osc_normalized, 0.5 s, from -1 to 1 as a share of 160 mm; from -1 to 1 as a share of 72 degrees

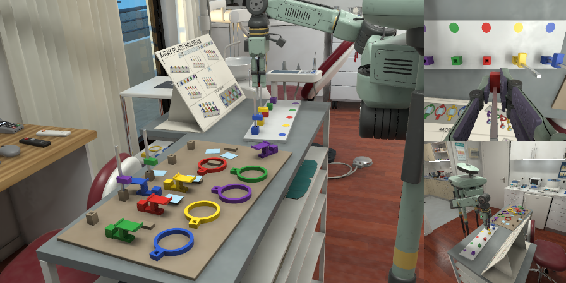R 715 -158 143, 0 1 -100, -45 89 1, 15. Base. Camera -137 894 468, 67 -64 -37, -71 -70 -7

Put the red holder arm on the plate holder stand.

[-0.035, -0.139, -0.046, 0.000, 0.000, 0.000, 0.85, 0.000, 0.000, 0.000]
